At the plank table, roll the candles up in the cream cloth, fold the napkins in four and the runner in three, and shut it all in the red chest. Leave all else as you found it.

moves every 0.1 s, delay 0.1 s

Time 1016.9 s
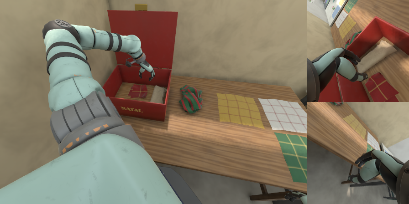C550 R618645250500600499548500588039t513514605i518566605m503566605e594594157 L491615393478597509403477504040t513487605i518434605m503434606e432535346 E554549

R496499503501502500500 L536491469497494495500
R496499503501503500500 L536491469497493494500
R496498503500503500500 L535492469497493494500
R496498503500503500500 L535493469497493495500
R496499503500503500500 L535495468498493495500
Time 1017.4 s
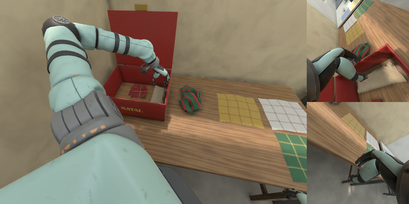C550 R616645252500600500552500585039t513514605i518566605m503566605e593596159 L511611376486599501401486492040t513487605i518434605m503434606e434535347 E554549

R496499503500503500500 L533498467498493495500
R496499503500502500500 L531502465498492496500e511517508
R495499503500502500500 L530507464499491498500e514521510
R496499502500503500500 L529511463500491498500e515528511
R496499502500503500500 L527513463501491498500e518535509
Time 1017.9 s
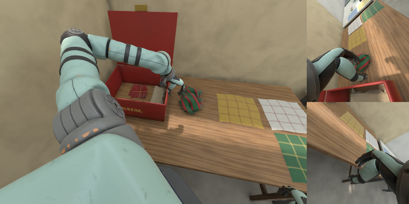C550 R614646255500600500556500583039t513514605i518566605m503566605e592599162 L529615357491600498403491477040t513487605i518434605m503434606e440547352 E554549

R495499503500503500500 L526515463501491498500e519543507
R496496504501503499500 L526514464501491498500e524542505
R496499503500503500500 L525516463501491498500
R495500502500503500500 L525515463501491498500
R496499502 L526515463501491498500
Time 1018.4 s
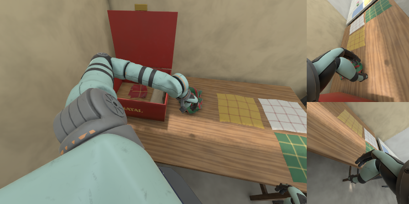C550 R611645257500600500561500579039t513514605i518566605m503566605e590602164 L543624337494600498408494461040t513487605i518434605m503434606e454570354 E554549

R496499503500503500500 L526515463501491499500
R496499503500503500500 L525515463500491499500
R496498503500503500500 L525516463500491498500
R495498503500503500500 L525516463501491498500
R495499503500502500500 L525516463501491499500
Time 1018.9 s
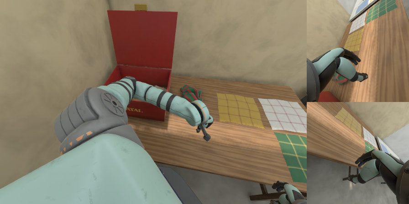C550 R609645259500600500565500576039t513514605i518566605m503566605e588604167 L558633317497600498417497445040t513487605i518434605m503434606e476592345 E554549

R495499503500502500500 L525515463501491499500
R496498503501503500500 L525515463501491498500
R496499503500503500500 L525516464501491498500e533522465
R495499503500503500500 L523516465501492498500e531517466
R496498503 L518512472501494499500e523511472
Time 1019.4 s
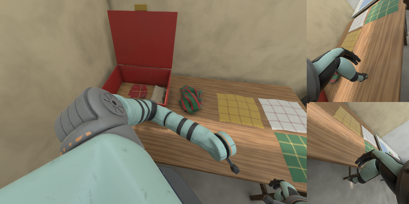C550 R607645261500600500569500572039t513514605i518566605m503566605e586606170 L572643297500600500427500431040t513487605i518434605m503434606e496606326 E554549

R497498502500501500500 L512507482500496499500
L505503491500498499500
R498499500
L499499500
hold
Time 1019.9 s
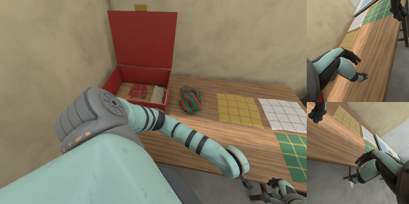C550 R606645262500600500570500572039t513514605i518566605m503566605e586607170 L576645292500600500430500428040t513487605i518434605m503434606e500608320 E554549

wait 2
L498499501
hold
L498499501
hold
L499499500
